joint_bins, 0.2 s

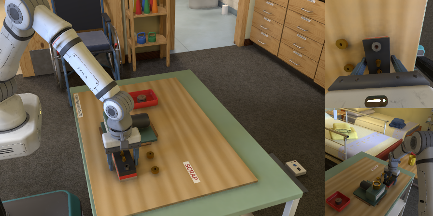R joints 43 35 101 0 44 -135, 456 -370 26, -1 0 -100, -100 -4 1, 72. Torso joints 461. Base. Camera 367 -1162 746, 23 81 -54, 96 -27 0

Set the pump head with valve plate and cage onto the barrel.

128 128 128 128 128 128 73 128 128 128 128
